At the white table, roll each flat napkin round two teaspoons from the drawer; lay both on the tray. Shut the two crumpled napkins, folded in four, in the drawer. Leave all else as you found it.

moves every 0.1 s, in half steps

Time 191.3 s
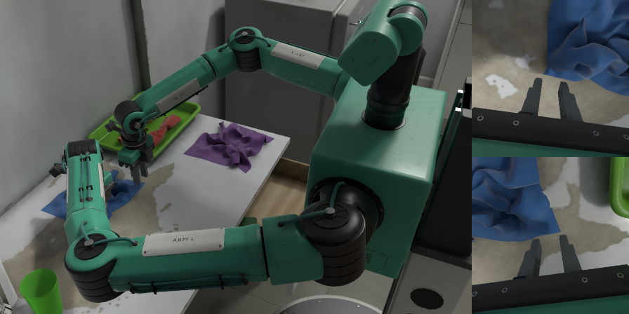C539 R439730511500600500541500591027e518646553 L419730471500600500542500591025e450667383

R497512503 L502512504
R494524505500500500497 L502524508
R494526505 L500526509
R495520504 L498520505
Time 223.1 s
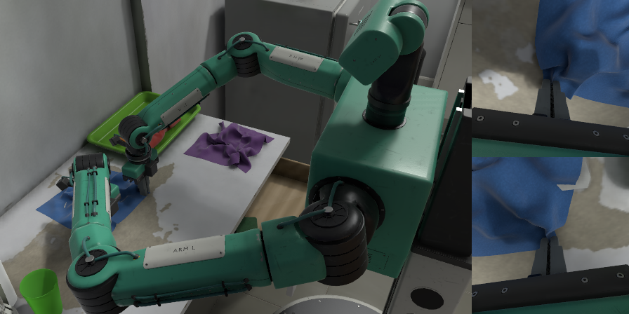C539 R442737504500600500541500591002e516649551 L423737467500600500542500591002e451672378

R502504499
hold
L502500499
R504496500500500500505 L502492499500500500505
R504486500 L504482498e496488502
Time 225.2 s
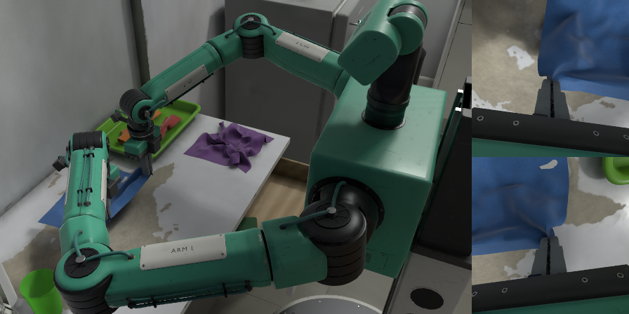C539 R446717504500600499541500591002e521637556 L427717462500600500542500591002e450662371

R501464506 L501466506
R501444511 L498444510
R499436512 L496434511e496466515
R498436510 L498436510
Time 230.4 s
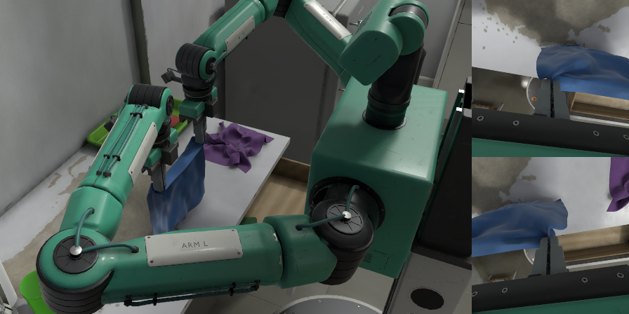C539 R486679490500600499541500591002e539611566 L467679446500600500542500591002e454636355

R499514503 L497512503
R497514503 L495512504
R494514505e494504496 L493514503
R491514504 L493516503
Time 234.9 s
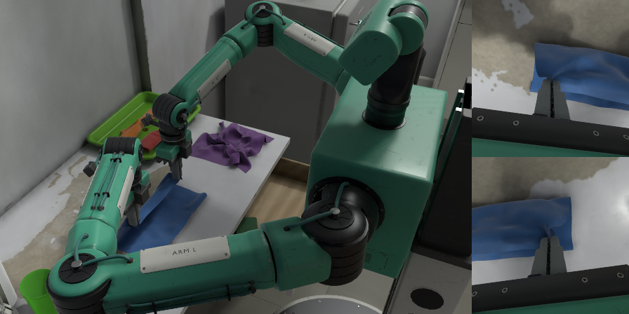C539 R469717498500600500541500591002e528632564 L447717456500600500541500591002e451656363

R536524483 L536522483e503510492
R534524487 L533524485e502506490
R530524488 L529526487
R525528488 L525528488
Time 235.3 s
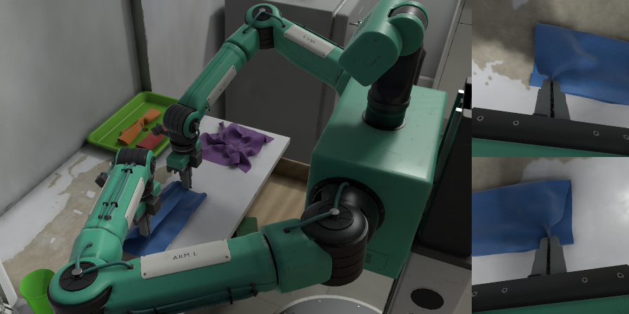C539 R475723495500600500541500591002e529634565 L454723453500600500542500591002e452658360

R524530489 L524530489
R522532490 L523532492
R519530493e494512496 L519530493
R512520497 L513518494
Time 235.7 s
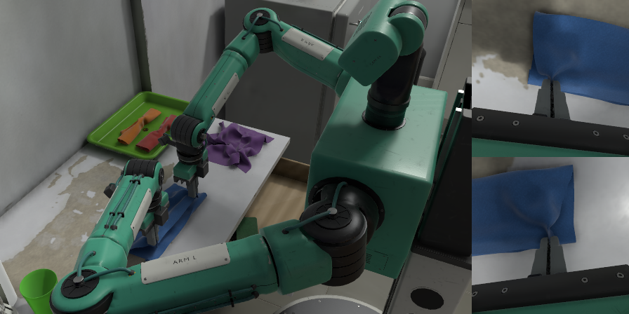C539 R479730494500600500541500591002e528637564 L458729451500600500541500591002e452662359

R505506497 L505506497
hold
hold
hold
R506508499 L506506499
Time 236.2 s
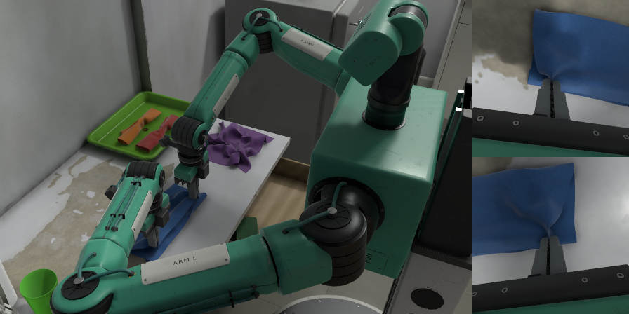C539 R479730493500600500541500591002e528637564 L458730451500600500541500591002e452662359

R513516499 L510514498
R513518499 L510518498
R508514498 L508516498
R505512497 L505512502
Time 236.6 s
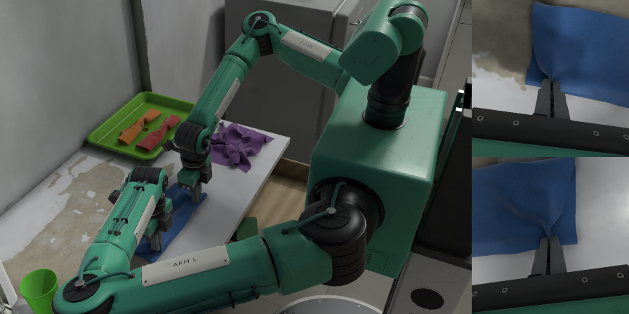C539 R481733493500600500541500591002e527639564 L459733451500600500542500591002e453664359

R505510496 L505510502
R503508497 L503508503
R501508497 L503508503
R501508497 L503506501
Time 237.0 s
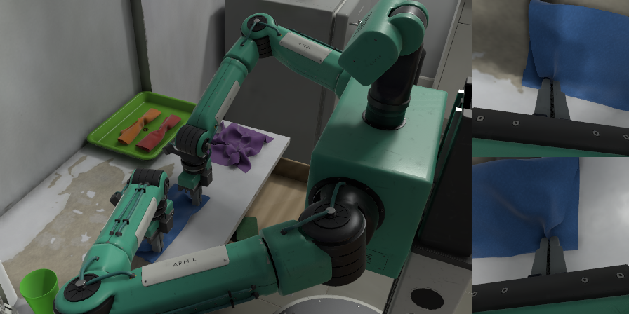C539 R481736492500600500541500591002e527641564 L460736452500600500542500591002e453665360

R502506499 L504506498
R502504499 L502504499
hold
hold
hold
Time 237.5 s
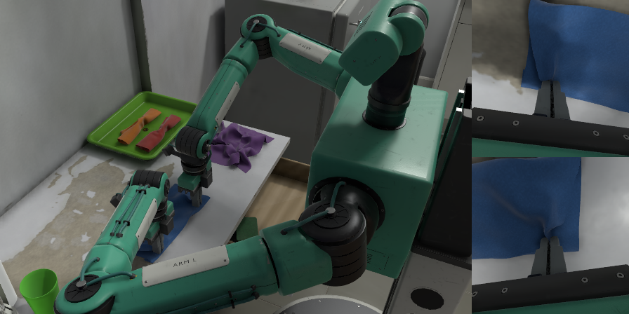C539 R481737492500600500541500591002e526641564 L460737452500600500542500591002e453666360

R503500503502500499510 L502498499500500500510
R504500505 L501498497
R504500505500500500500 L500498496
R504500505500500500505 L499500494500500500505
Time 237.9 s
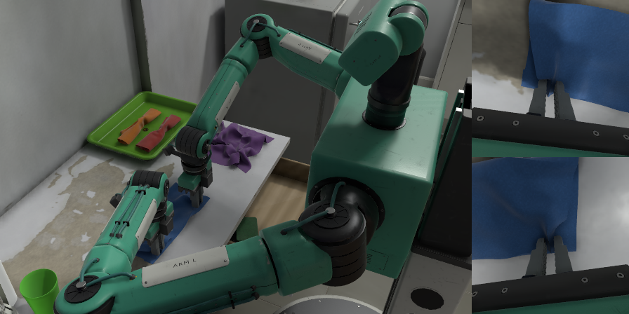C539 R481737493500600500541500591012e527641564 L460737451500600500542500591012e453666359

R505500506 L499500494
R505500506500500500506 L499498494500500500506
R505500506 L497498495
R504500505500500500505 L497500495500500500505
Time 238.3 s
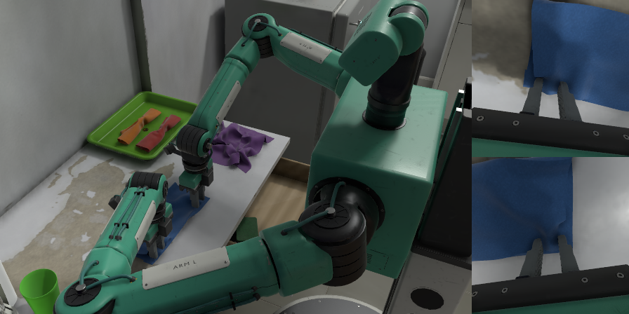C539 R482737494500600500541500591023e528641565 L459737450500600500542500591023e453666358

R505500506 L499500494
R505500506500500500506 L499498494500500500506
R503500507 L499498494
R503500507 L499500494
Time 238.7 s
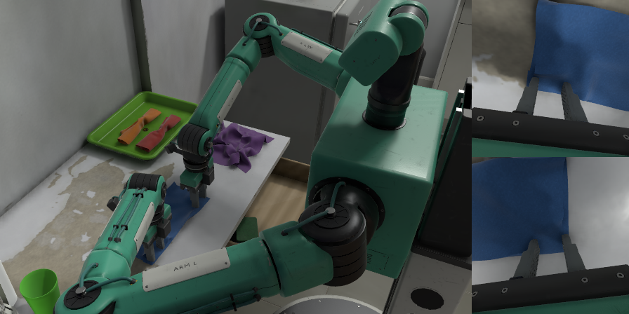C539 R482737495500600500541500591034e528641566 L459737449500600500541500591034e453666356

hold
hold
hold
R503486501 L500484500
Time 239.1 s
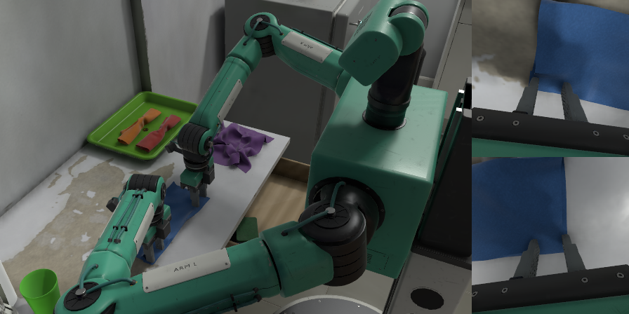C539 R483737496500600500541500591034e529641566 L458737448500600500542500591034e454666356

R503470501 L499468498
R503460501 L501458497
R503460501 L503460497e497476499
R503460503 L502460499
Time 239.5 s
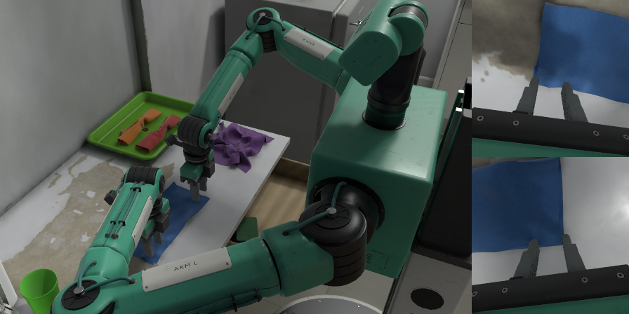C539 R483730496500600500541500591034e530637567 L458730448500600500542500591034e453662355

R503464503 L500464500
R503476501 L500476500
L502490499
hold
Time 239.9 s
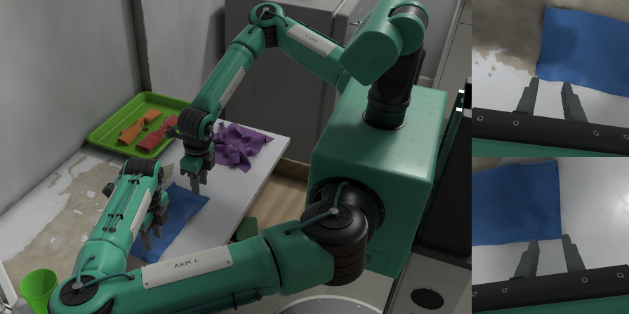C539 R483725496500600500541500591034e532635568 L458725448500600500542500591034e453659355

hold
R502504499e496498495 L495498504500516500500
R502508499 L489496510500532500500
R502510499 L486496513500538500500
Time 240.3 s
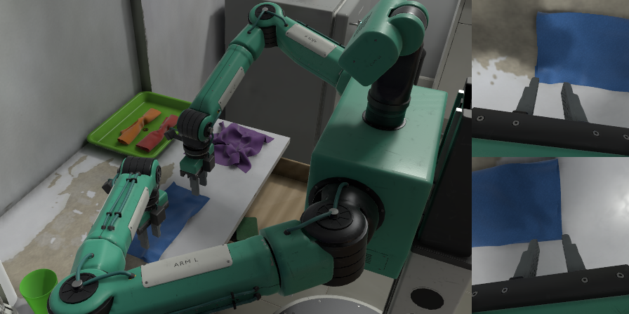C539 R483726496500600500541500591034e531634567 L456724449500600500554500584034e453659356

R502512499 L485496516500538500500
R504512498 L487496515501538502500
R504510498 L486496513501538502500
R504508498 L486496513500540500500
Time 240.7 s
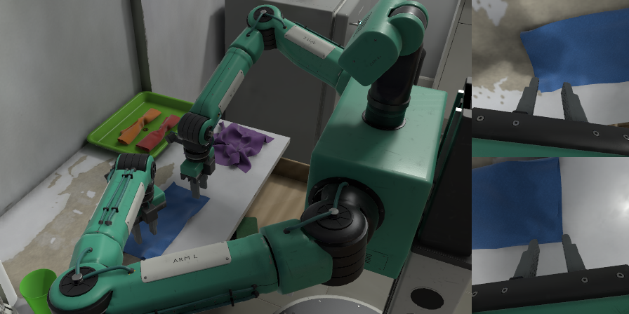C539 R483729496500600500541500591034e531636567 L453724452500600500576500565034e452659358

R502508499 L486496513500540500500e496492520
R502510499 L486496513500538500500
R502510499500500500497 L486496513500538500500
R502510499 L486496513500538500500
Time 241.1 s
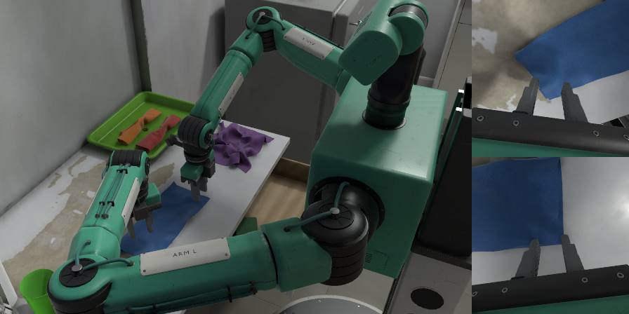C539 R483731496501600500541500591031e530637567 L450724455501600500591499541034e451658361

R502510499 L486496513501538502500
R502510499 L486496513501538502500
R502508499 L487496515500540500497
R503508501 L487496515500540500500
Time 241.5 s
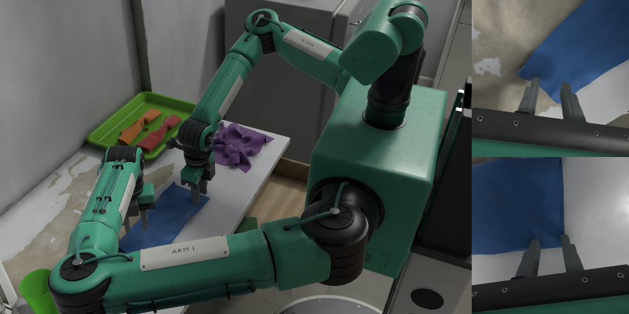C539 R483733496501600500541500591031e529639566 L446723458500600500599500514031e451658364

R503508501 L486496513500538500500
R502508499 L486496513500538500500e497492517
R502508499 L486496513500538500500
R502508499 L486496513501538502500
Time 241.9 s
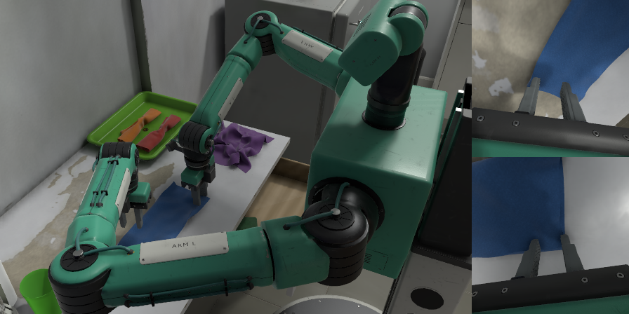C539 R483735496501600500541500591031e529640566 L443723460501600500599499489031e450656367

R502508499 L486496513501538502500
R502508499 L486496513500538500500
R503508501 L488496512500536500500
L493496508500524500500
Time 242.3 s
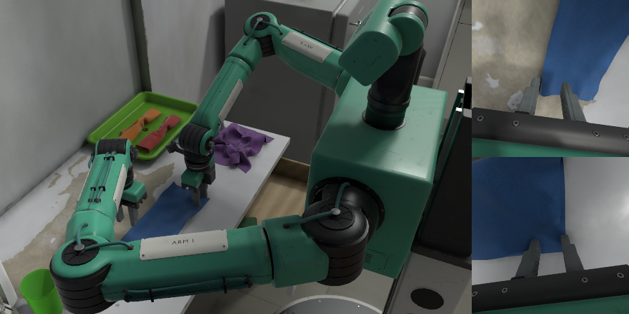C539 R483737496500600500541500591031e529641566 L440722463500600500592500460031e450656370

hold
hold
hold
R502504499500500500496
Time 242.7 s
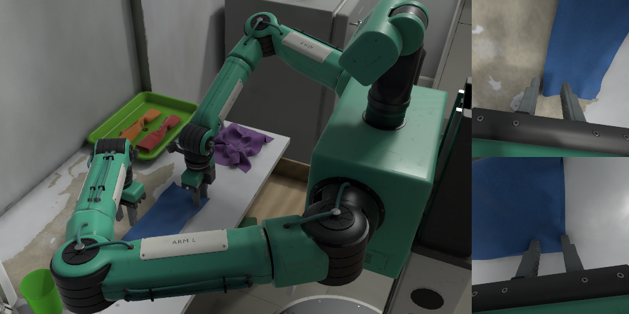C539 R483737496500600500541500591029e529641566 L440722463500600500591500458031e450656370

R501504497
R500504496502500499496
R500504496
R500504496500500500496
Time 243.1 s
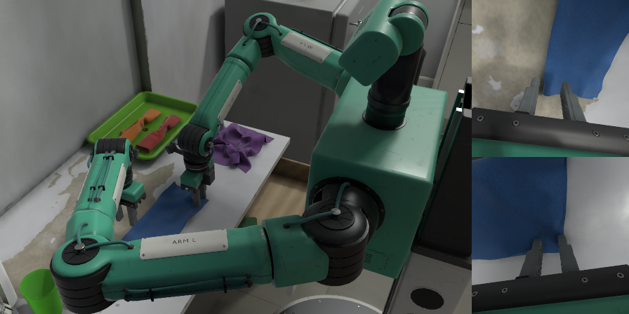C539 R483737495501600500541500591020e528641565 L440722463500600500591500458031e450656370

hold
R501504497500500500496
R500504496
R500504496500500500496
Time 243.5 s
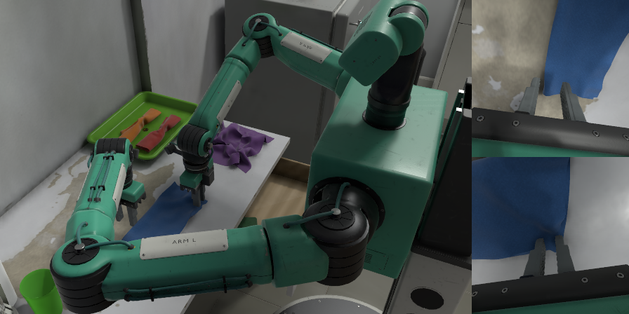C539 R482737494501600500541500591016e528641565 L440722463500600500591500458031e450656370

R502504495
R502504495500500500497
hold
R501504497500500500497
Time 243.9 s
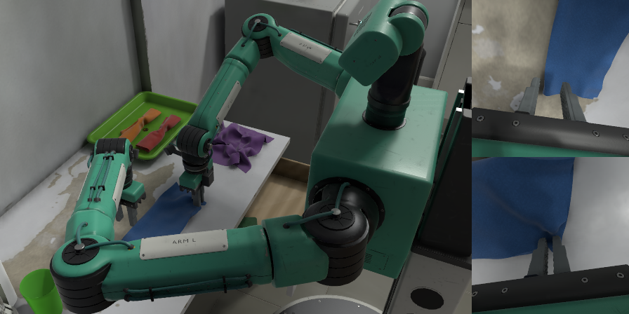C539 R482737493500600500541500591001e527641565 L440722463500600500591500458031e450656370

hold
R502504499501500502497
hold
hold
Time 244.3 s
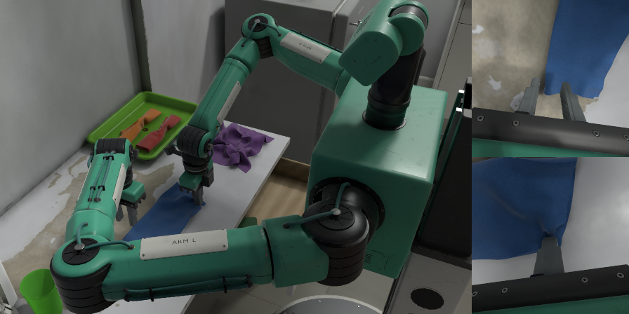C539 R482737493500600500541500591000e527641564 L440722463500600500591500458031e450656370

R503496501
R503488501
R502482499
R504480498
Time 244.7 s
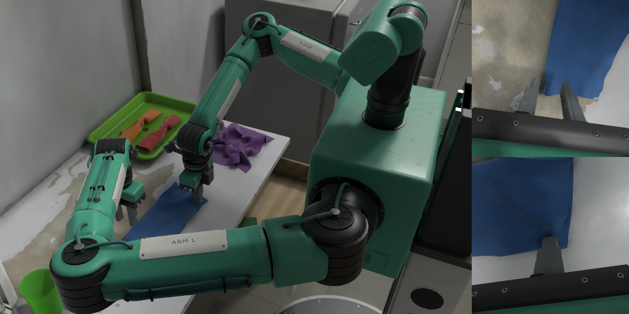C539 R482734493500600500541500591000e528640565 L440722463500600500591500458031e450656370

R502486499
hold
hold
R503498501
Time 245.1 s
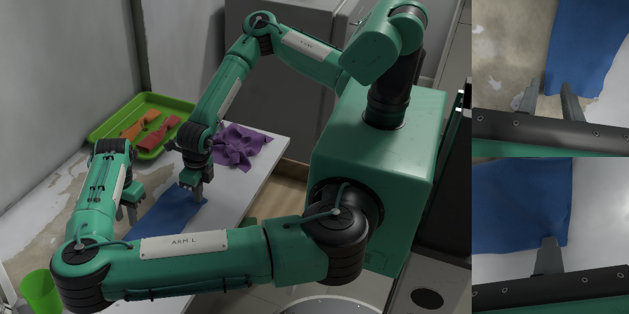C539 R482733493500600500541500591000e528639565 L440722463500600500591500458031e450656370

R503498501500500500514
hold
R501498502500500500518
R502500504
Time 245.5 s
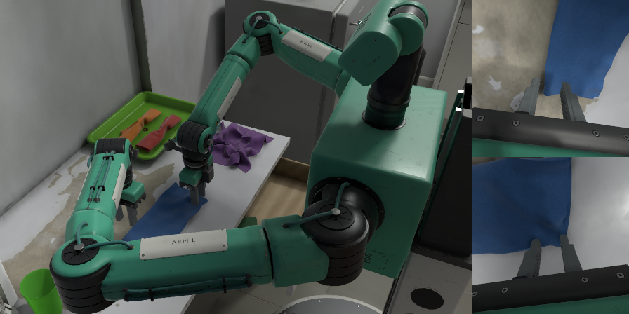C539 R482733494500600500541500591028e528639565 L440722463500600500591500458031e450656370

R502502504500500500514
hold
R501504502
R501506502
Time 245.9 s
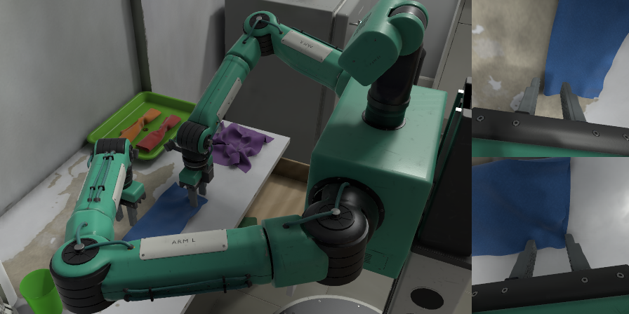C539 R482734494500600500541500591042e528640565 L440722463500600500591500458031e450656370

R503508501
R502510499
R502514499
R502510499
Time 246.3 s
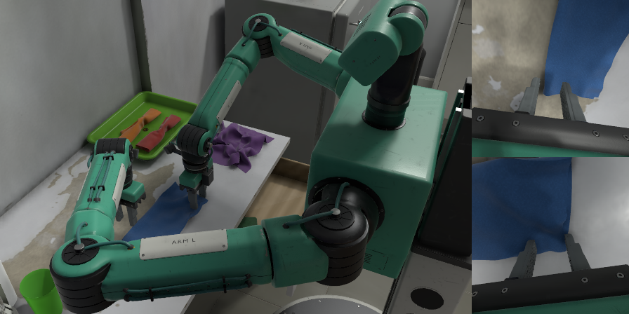C539 R482737494500600500541500591042e528641565 L440722463500600500591500458031e450656370

hold
hold
R502502499500500500496
R501502497
R501502497502500499496
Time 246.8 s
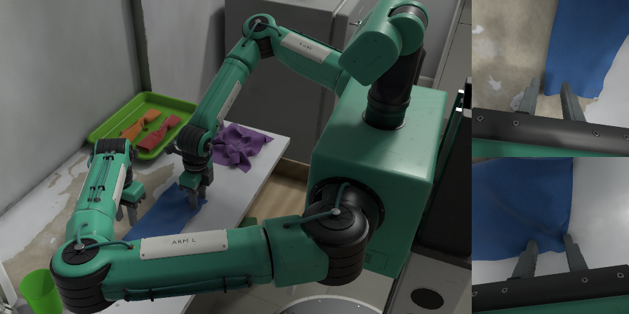C539 R482737494500600500541501591038e528642565 L440722463500600500591500458031e450656370

R501502497502500499496
R500502496500500500496
R502502495500500500496
R502502495500500500496e491498491
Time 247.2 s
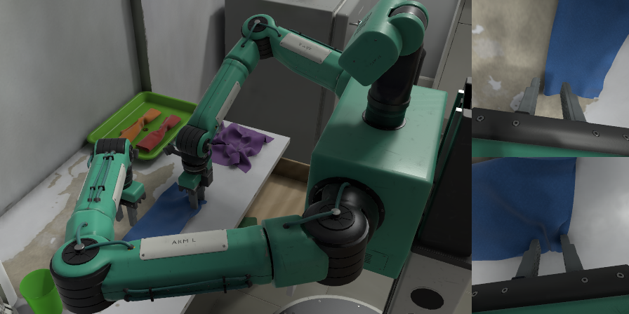C539 R481737493500600500541500591030e527642564 L440722463500600500591500458031e450656370

R501502497500500500496
R501502497500500500496
R501502497500500500496
R500502496500500500496
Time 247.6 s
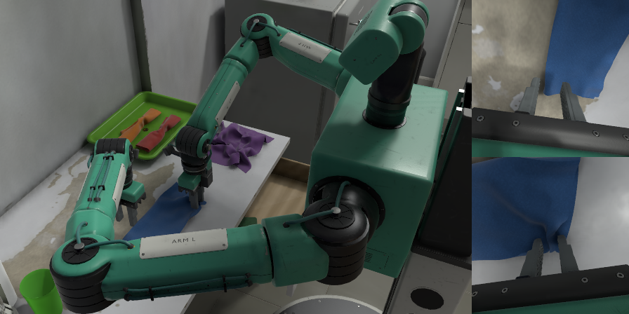C539 R481737492500600499541500591022e526641564 L440722463500600500591500458031e450656370

R500502496502500499496
R501502497502500499496
R501502497500500500496
R501502497500500500496
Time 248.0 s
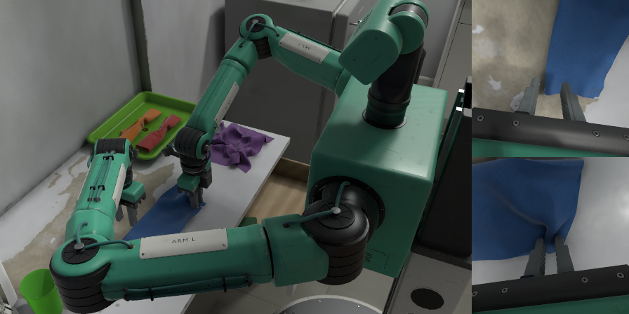C539 R481737492501600500541500591015e526641563 L440722463500600500591500458031e450656370

R501502497500500500496
R501502497500500500496
R502502499501500502497
hold
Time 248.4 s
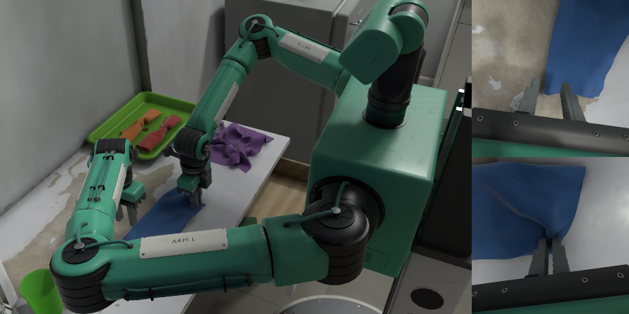C539 R481737491501600500541500591007e525641563 L440722463500600500591500458031e450656370

R500502500500500500497
hold
hold
R503502501 L503498501500502500503
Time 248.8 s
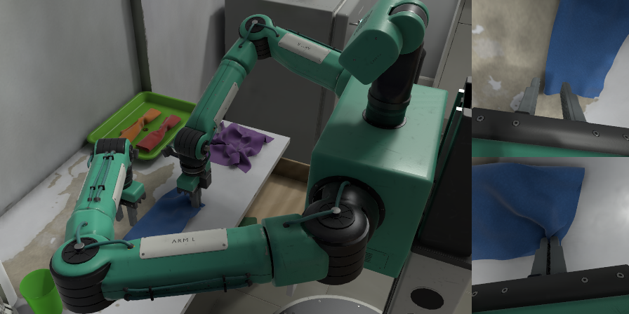C539 R481737491500600500541500591002e525641562 L440722463500600500591500458031e450656370

R503498501503502505497 L505498506500514500500
R502494499505502511500 L508498512501526502500
R502492499507500515500 L510498517501532502500
R502492499507498515505 L511498519500532500505
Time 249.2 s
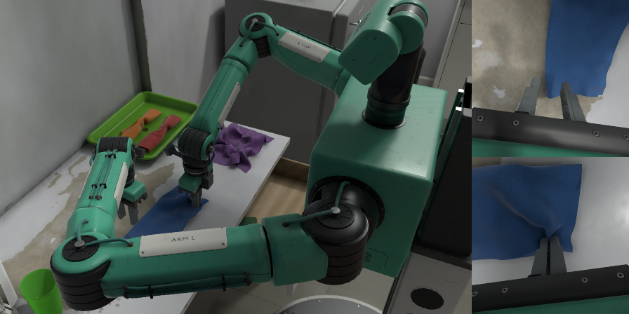C539 R481736491494600503542500591002e525639562 L441722465500600501583500445034e450656372

R503494501508500518500 L512498521500534500500
R502496499511500524500 L512498521500534500500
R502496499513500527500 L512498521500534500500e498494525
R502498499514500526500 L513498523500532500504
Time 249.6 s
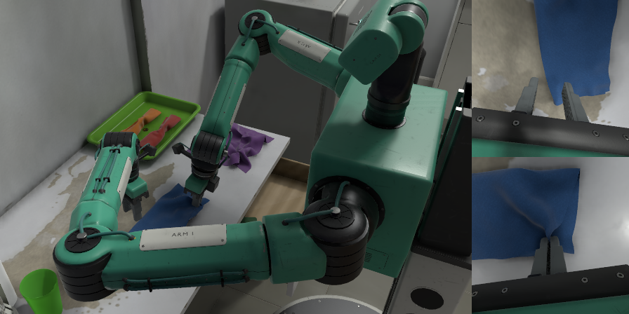C539 R481735491479597510541500591002e525637561 L443722470500600500567500426036e449656377

R503498501514500525500 L514498525500532500500
R501496502511500524500 L515500528500534500500
R500496500508500516500 L516500530500534500500
L517500532500534500500
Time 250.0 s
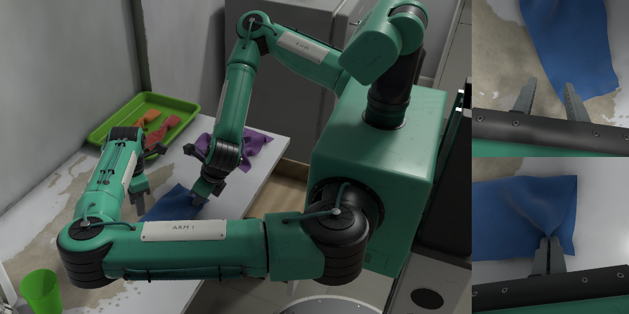C539 R481735491464592516541500591002e523637559 L445722475500600500550500413040e449656383

L516502534500534500500
L519502540501536502500
L520502544501536502500
L521504545500536500500
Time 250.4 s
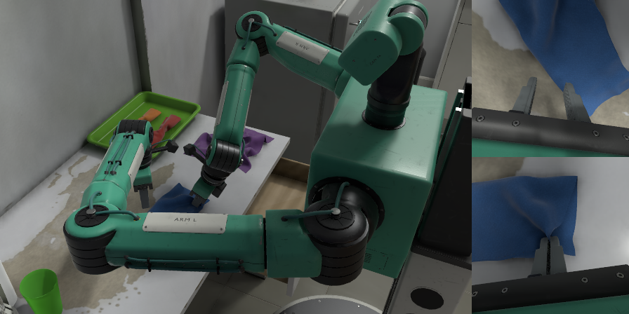C539 R481735491463591517541500591002e523637559 L449723484500600500523500403040e450657391

L521506545500536500500
L518506544500536500500e508502551
L518504543500534500500e509502549
L519504542500534500500e510504546
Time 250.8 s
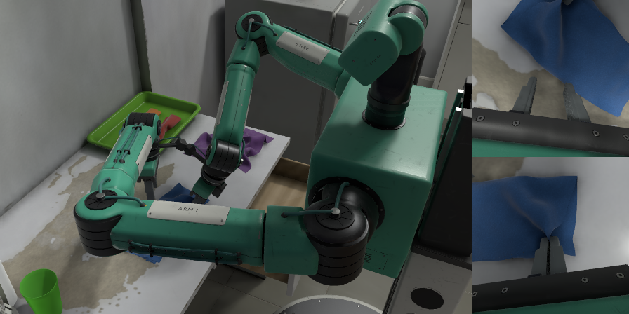C539 R481735491463591517541500591002e523637559 L452725493500600499497499400040e451657401

Re499496498 L519506537503534501500e510506540
L517506532503534501500
R502498499 L513506527500528500500
L514508526500520500500
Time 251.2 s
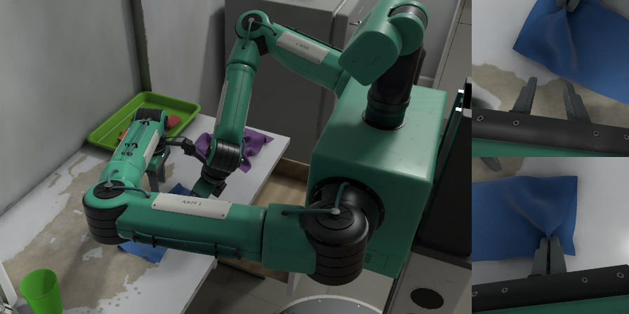C539 R481735491463591517541500591002e523637559 L455726501500600500474500404040e453658408

L515508522500516500500
L516508519502516499500
L512508516500516500500
L511508515501514502500
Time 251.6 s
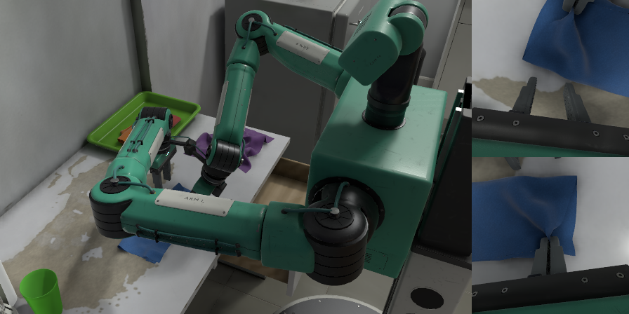C539 R481735491463591517541500591002e523637559 L458728505501600500462500407040e454660413

L509506509501510502500
hold
hold
hold
hold
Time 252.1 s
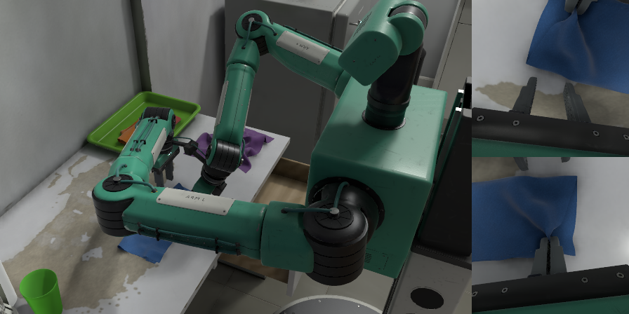C539 R481735491463591517541500591002e523637559 L459729507500600500458500409040e455660414

hold
R503498497 L501496497
hold
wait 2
L500486491500490500500
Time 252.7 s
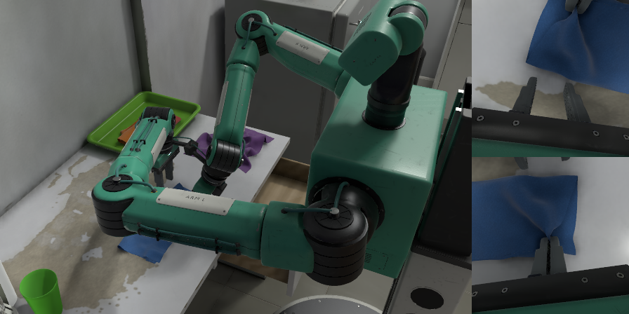C539 R481735491463591517541500591002e523637559 L459729506500600500458500409040e455660414

L497472484500480500500
L493464479500476500500
L492466477500476500500
L493470475500476500500e492478477
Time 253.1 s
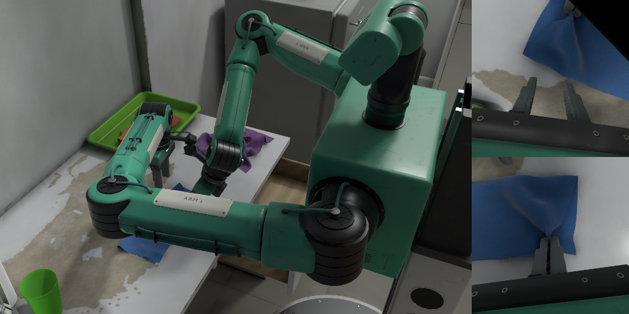C539 R481735491463591517541500591002e523637559 L457723503500600500473500404040e453657410

L491472471500474500500e492482477
R502498499497500495500 L493474470500470500500e493490475
R502498499494500487500 L491476467500464500497e492494468
R502500499493500485500 L492476464500462500500e492490468
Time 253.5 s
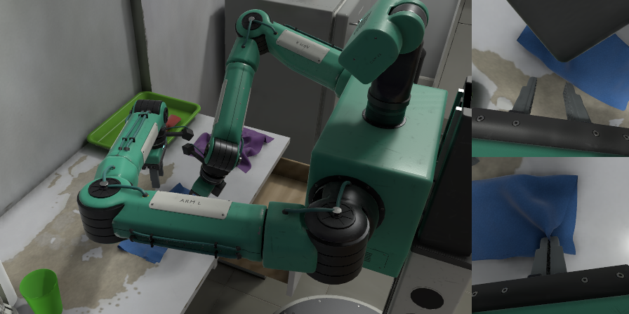C539 R481735491467593515541500591002e523636559 L455718497500600500495500400037e451654403

R504500500491500486500 L491478462500462500500e492492464
R503498501491500486500 L492476460500460500500e492488464
R502498499492500484500 L493480457500460500500
R502498499492500484500 L493480452500460500500
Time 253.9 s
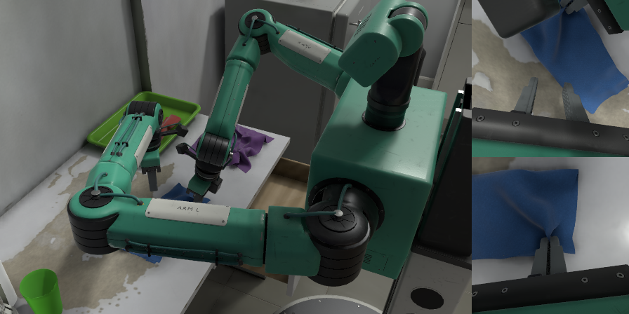C539 R481735491478597510541500591002e525637561 L454714488500600500524500403037e450651395

R502496499493500485500e502498504 L493478451500460500497
R503500501494500487500 L495480447499462498500
R503500501496500491500 L495482447499462498500
R503502501496500491500 L494484443500460500500
